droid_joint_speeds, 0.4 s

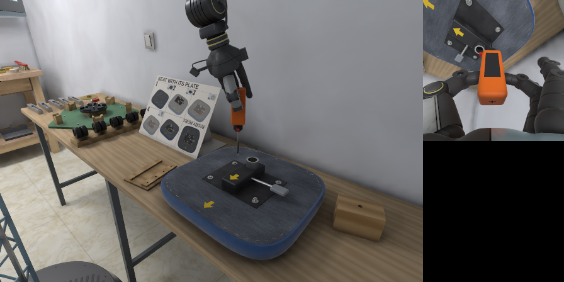R joints -6 54 -11 112 -32 -5 -32, 733 -58 1057, 32 -10 -94, 41 91 4, 35, tips 0 -33 157, 30 95 176, 0 25 159, -30 95 177. Torso joints 850. Base. Camera 424 -736 1288, 28 86 -43, 95 -31 -2

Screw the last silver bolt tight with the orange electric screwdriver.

[0.43, -0.08, 0.11, 0.02, -0.19, 0.02, -0.12, 0.87, 0.000, 0.000, 0.000, 0.000, 0.000, 0.000, 0.000, 0.000, 0.000, 0.000, 0.000, 0.000, 0.000, 0.000, 0.000, 0.000]
